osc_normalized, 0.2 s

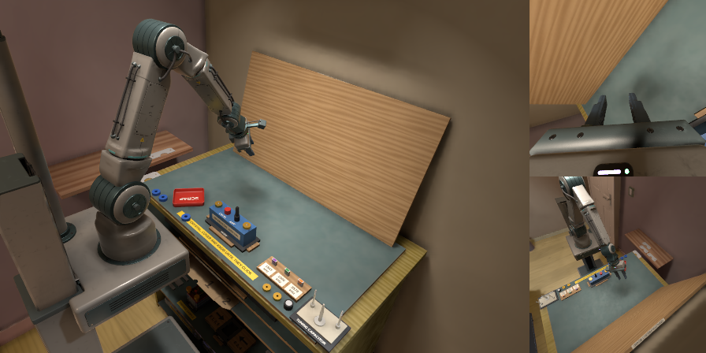R 595 112 1056, 58 15 -80, -51 -70 -50, 38. Base. Camera -179 -739 1700, 59 58 -56, 73 -68 7

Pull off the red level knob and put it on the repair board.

[-0.209, -0.061, -0.045, -0.066, 0.151, 0.145, 0.31, 0.000, 0.000, 0.000]
